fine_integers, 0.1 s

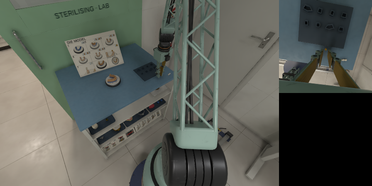R 608 -454 37, 0 0 -100, 3 -100 0, 21. Base. Camera 42 165 761, 52 -37 -77, -58 -81 0
60792,-45447,3705,-31399,-412,-23,2139,0,0,0

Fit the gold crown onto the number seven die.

60652,-45470,2905,-31416,-413,-25,2139,-2,4,0
